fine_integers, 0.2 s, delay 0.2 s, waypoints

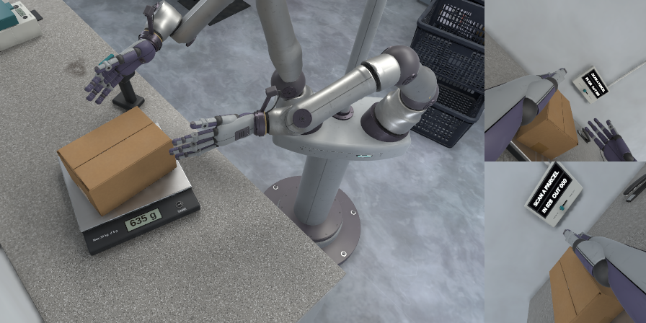R 285 -626 249, 94 33 -14, 29 -93 -25, 34, tips 62 114 82, 33 158 105, 5 170 110, -22 160 106. L 340 -458 236, -45 -89 -1, -89 45 4, 34, tips 61 -114 82, 34 -160 105, 5 -170 111, -22 -160 106. Camera 1017 -302 973, -59 -3 -81, -8 100 3
28477,-62563,24928,-21178,-867,-17653,3385,6232,11387,8193,3344,15833,10530,550,17011,11021,-2223,16019,10610,33975,-45833,23641,8912,-13863,8274,3384,6103,-11437,8190,3357,-15954,10467,550,-16988,11089,-2227,-16042,10550

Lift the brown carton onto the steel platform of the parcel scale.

27959,-62073,25460,-21143,-915,-17649,3391,6288,11406,8195,3316,15785,10624,550,17022,11033,-2190,16038,10590,33578,-45213,24165,8870,-13895,8236,3256,6077,-11447,8192,3344,-15957,10394,550,-16894,11206,-2227,-16043,10634
